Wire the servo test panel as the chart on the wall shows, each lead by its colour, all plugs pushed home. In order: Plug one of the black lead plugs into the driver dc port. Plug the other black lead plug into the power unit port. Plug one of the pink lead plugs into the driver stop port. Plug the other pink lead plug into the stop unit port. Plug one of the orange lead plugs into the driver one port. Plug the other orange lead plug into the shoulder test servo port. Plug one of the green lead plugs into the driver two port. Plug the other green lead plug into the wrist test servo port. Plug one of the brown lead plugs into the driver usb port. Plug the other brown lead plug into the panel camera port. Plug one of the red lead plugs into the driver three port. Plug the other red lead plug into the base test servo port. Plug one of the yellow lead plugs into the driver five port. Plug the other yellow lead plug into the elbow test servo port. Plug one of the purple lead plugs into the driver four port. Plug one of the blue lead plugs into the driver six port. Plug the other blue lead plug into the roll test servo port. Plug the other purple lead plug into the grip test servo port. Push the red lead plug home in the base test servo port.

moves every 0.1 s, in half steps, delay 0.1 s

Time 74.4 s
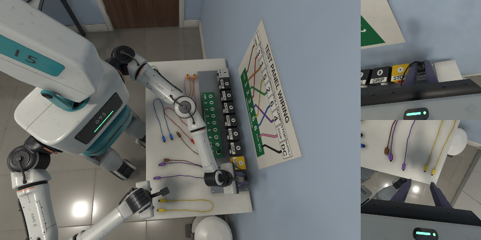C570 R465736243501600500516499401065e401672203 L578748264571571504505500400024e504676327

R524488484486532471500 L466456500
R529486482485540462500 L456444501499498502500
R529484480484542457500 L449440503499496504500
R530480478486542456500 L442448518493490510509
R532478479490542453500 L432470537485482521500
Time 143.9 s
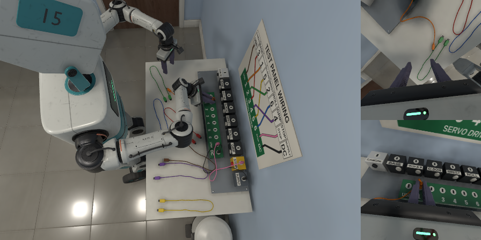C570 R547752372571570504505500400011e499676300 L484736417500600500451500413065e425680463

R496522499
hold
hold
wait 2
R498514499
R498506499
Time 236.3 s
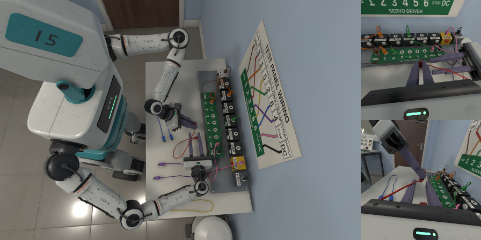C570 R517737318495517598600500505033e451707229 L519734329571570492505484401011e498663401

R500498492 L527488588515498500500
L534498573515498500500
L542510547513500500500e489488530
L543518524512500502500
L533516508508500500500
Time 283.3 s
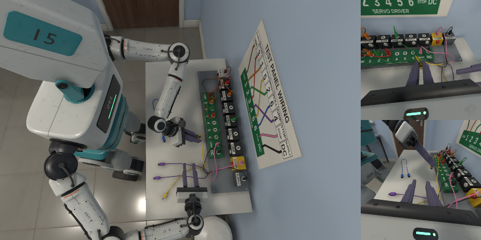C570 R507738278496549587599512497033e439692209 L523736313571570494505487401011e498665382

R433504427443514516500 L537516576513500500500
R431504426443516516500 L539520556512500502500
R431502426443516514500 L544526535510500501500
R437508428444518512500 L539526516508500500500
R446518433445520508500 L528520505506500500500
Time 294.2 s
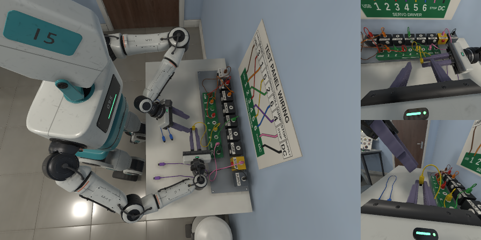C570 R516739326495518598600500505015e450711235 L509726327571569492505483402065e498659395

hold
hold
L513510500
L524522497
L533532496e500508506
L537536497e501508511
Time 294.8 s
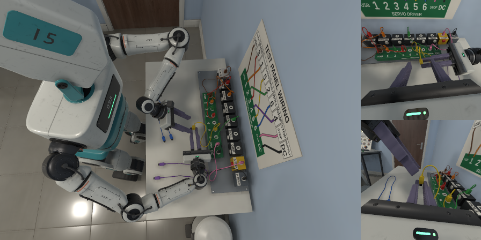C570 R516739326495518598600500505015e450711235 L512729327571569492505483402065e498660396

L530526497
R500500500 L517516499
L506508500
hold
hold
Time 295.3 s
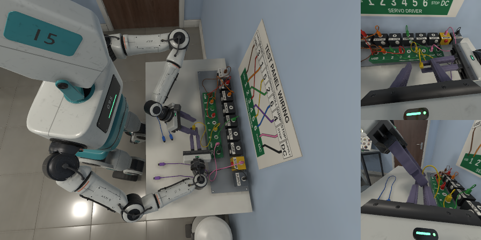C570 R516739326495518598600500505015e450711235 L518735326571569492505483402065e498662397

L500500500500500500460
L500500500500500500460
L500500500500500500460
hold
L500500500500500500460
L500500500500500500473
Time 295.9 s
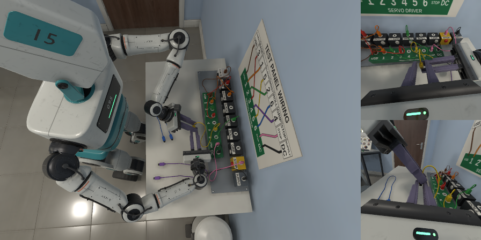C570 R516739326495518598600500505015e450711235 L518735327571569492505483402025e498662397

hold
hold
L500500500
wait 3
R500500500500500500518
hold
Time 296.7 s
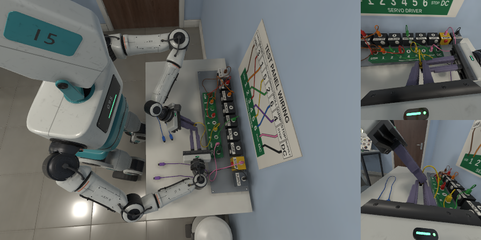C570 R516739326495517598600500505015e450712235 L518735326571569491505482402011e498662397

hold
hold
hold
hold
hold
hold
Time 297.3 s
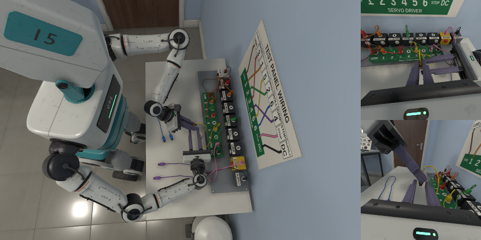C570 R516739326495517598600500505033e450712235 L518735326571569492505483402011e498662397

R500500492
R502498480
R499494462497500503500 L501500504
R490492445493500508500 L501498511
R476494436483504516500e475468438 L506496529
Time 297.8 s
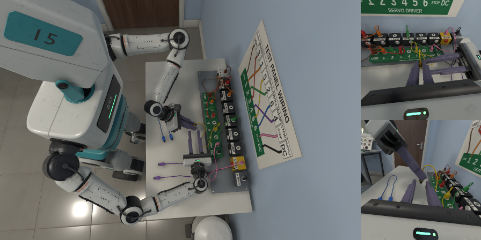C570 R516738320495519598600502505033e449711233 L519735327571569492505483402011e498662397

R456500438471508526500e464454420 L512494554502500501500
R443502442463512537500 L517492579504500501500
R435504446458516541500 L521492594504500499500e471478600
R433504446456520541500 L521492601506500500500e462474603
R431506445455524538500 L522490603506498500500e451478602
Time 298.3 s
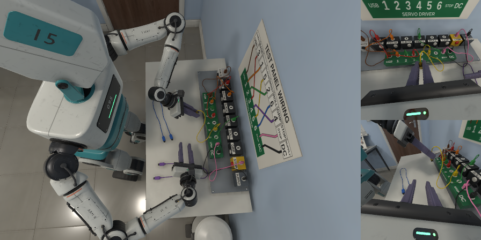C570 R503738304496548588595530488033e440698213 L523733346571570493504485401011e494658415

R430504443455528536500 L522488603506498500500e439484607
R430504443455532536500 L522490603506500502500e426490603
R432502441456534534500 L529490589506500500500e432492584
R432502441455536530500 L540490567504498499500e449496555
R433502439456538526500 L556488534506498500500e481506521
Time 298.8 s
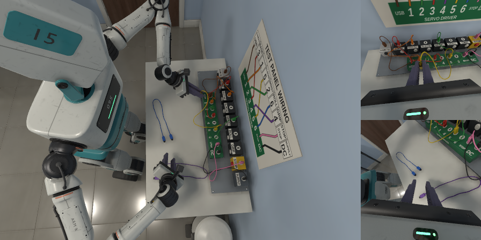C570 R484739288498579561572544445033e428680200 L530730372571570497505491401011e477655442

R433504439457540524500 L575488496
R438510443456544522500 L580498464506500500500
R447522450455546517500 L576508446506500500500
R457538457456546514500 L567520441504500499500e557500426
R469550465460544508500 L557532446504500499500e546506433
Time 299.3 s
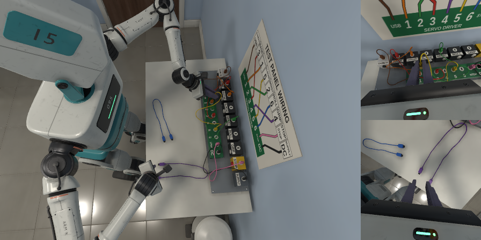C570 R467742273500597524534522409033e422672196 L549730367571571501505496400011e482655436

R479548474465536504500 L549540463e534514446
R486534483476526503500 L545544483504500499500
R492518491485516502500 L537538497
R495508496 L525530501502500501500
L515516500
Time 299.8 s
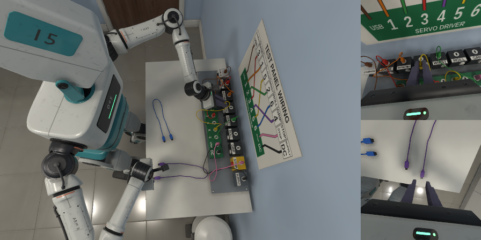C570 R463752267500600500509500400033e430677200 L562740361571571504506500400011e491659422

hold
hold
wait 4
L500502500
hold
L500500500
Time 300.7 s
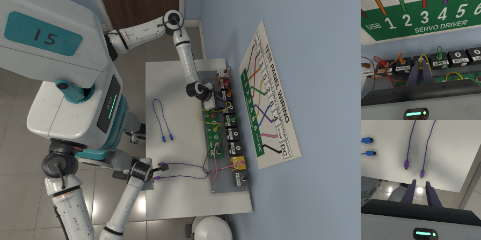C570 R463752267500600500509500400033e431677200 L563742361570571504506500400011e492660421

hold
R503500505 L506500500
R504502514500502500500 L518502502
R508502528 L531506501500502500500
R515500545500504500500 L543506503
R519500554500506500500 L541506502
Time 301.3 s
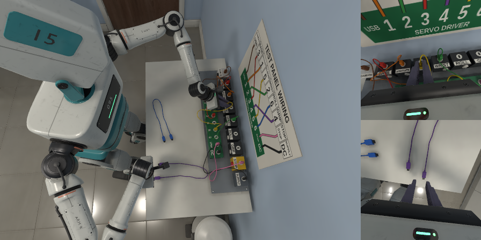C570 R464752270500600500508500400033e434678202 L567742361570571504505500400011e492661420

R519500558500506500500 L529508501
R516500549 L515510500
R512500535500502500500 L506510500
R507500519 L502510501e501500496
L500510500
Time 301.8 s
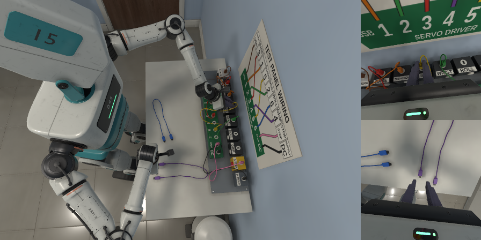C570 R468752284500600499504499400033e448682212 L574745361570571504505500400011e493663417

L500510500
R500500500 L498512499
L498514499
L498520499
L498528499
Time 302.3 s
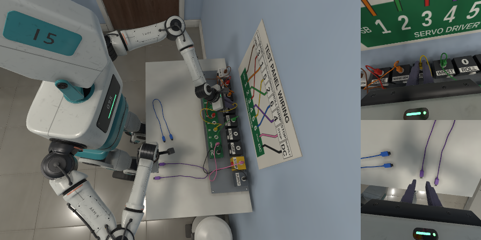C570 R468752285500600500504500400033e449682213 L574746361571570504505500400011e494664416

L498532499
L497528501
hold
hold
hold
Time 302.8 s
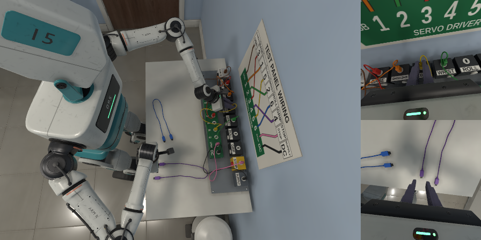C570 R468752285500600500504500400033e449682213 L574748361572569504505500400011e494665416

hold
R504500499
R506502500
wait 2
R502500501
R503504499 L498526499
R509520499502498501500 L498516499
R513540500502496501500 L498506499
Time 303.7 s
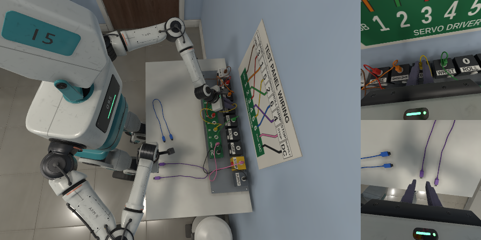C570 R469752285500600500504500400033e449682212 L574748361572569504505500400011e494665416

R512554502500496500500 L498500499
R510558501e500518506 L498498499
R506546500500498500500
R503530499
R498514499
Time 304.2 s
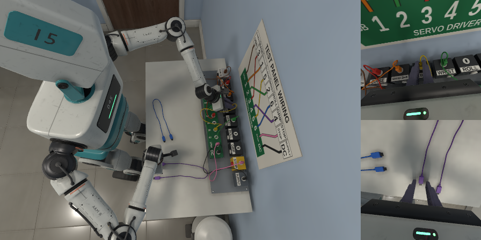C570 R472765284499600500507500400033e448687214 L574748361571571504505500400011e494665416

hold
R500500500
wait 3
R497500501
hold
hold
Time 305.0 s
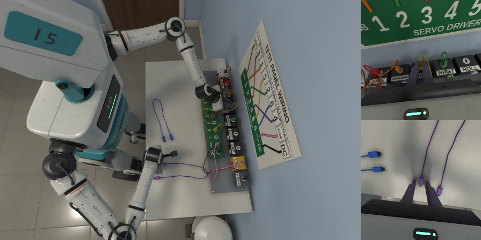C570 R471767284500600500507500400033e448688214 L574748361571571504505500400011e494665416

R498498499
hold
R500500500
R500500500500500500467 L498498499500500500514
L498498499500500500513
R500500500
hold
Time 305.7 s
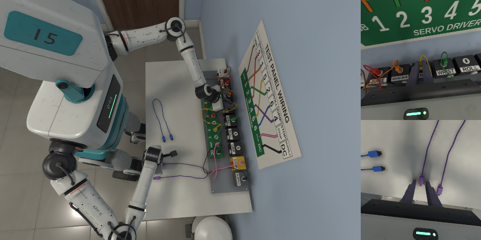C570 R471767285500600500507500400033e448688214 L574748361571571504505500400011e494665416

hold
hold
hold
hold
R499490502503498499500 L493490502
R503476503504494499500 L483478501e497482510
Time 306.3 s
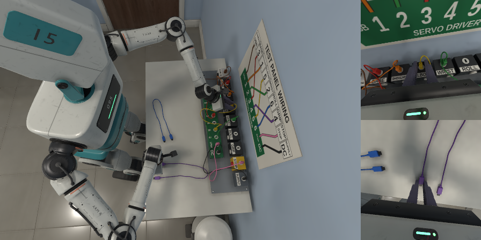C570 R471767284500600500507500400015e448688214 L574748361571571504505500400024e494664416

R509456511513484500500e499486497 L471462499e493470515
R515444519523474499500e481474473 L459448496
R523442526537462497500 L447440494
R533442535544454493500 L442434486498498499540
R541456542546452487500 L431452474496498501540
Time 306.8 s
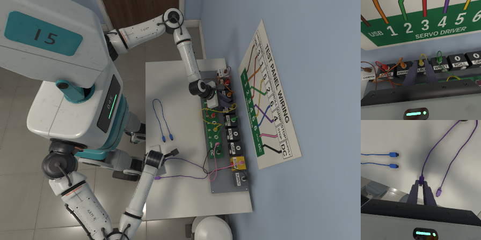C570 R474755289499598518527517405015e444682209 L565736360571570503505500400024e491657421

R550470549547452483500 L423470459494500500540
R555482553548454479500 L417484449494500500540
R557486553548456475500 L413492443494500500520e514496469
R557486551547458471500 L412496441492500500500e517498459
R557486551548462467500 L411496443492500500500e519504453
